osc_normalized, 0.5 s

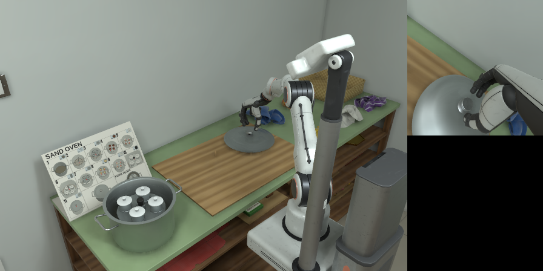R 717 -385 107, -1 -1 -100, 100 -2 -1, 56, tips 21 28 177, 34 105 178, 9 105 178, -14 57 94, -31 55 84. Base. Camera -505 925 1110, 67 -54 -51, -64 -77 -2

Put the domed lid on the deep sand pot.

[0.029, 0.005, -0.146, -0.003, -0.013, 0.000, 0.19, 0.000, 0.000, 0.000, 0.000, 0.000, 0.000, 0.000, 0.000, 0.000, 0.000, 0.000, 0.000, 0.000, 0.000, 0.000, 0.000, 0.000, 0.000]
